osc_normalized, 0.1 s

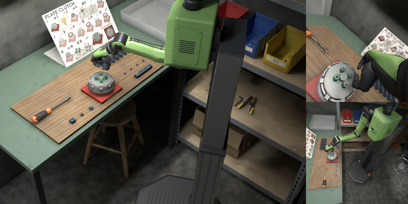R 488 -253 982, 1 0 -100, 96 -29 1, 8, tips 17 31 106, 18 64 108, 6 43 74, -10 40 66. Base. Camera -66 1304 2317, 13 -71 -69, -98 -21 4

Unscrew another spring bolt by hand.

[0.004, 0.007, -0.029, 0.000, -0.003, 0.007, 0.83, 0.000, 0.000, 0.000, 0.000, 0.000, 0.000, 0.000, 0.000, 0.000, 0.000, 0.000, 0.000, 0.000, 0.000, 0.000]
